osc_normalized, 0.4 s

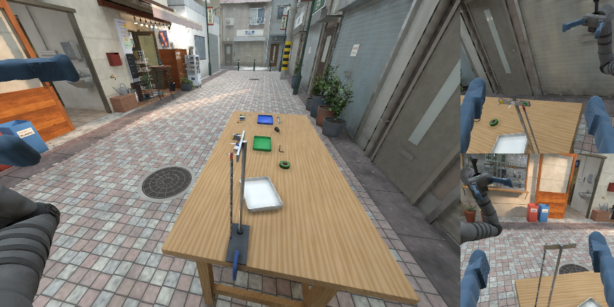R 285 -223 551, 31 95 -7, 92 -28 29, 124. L 255 249 551, 44 -90 -7, -84 -38 -39, 124. Camera 108 15 599, 84 14 -53, 17 -99 0

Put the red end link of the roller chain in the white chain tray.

[0.000, 0.000, 0.000, 0.000, 0.000, 0.000, -1.00, 0.163, -0.086, -0.098, 0.140, 0.104, -0.045, -0.35]
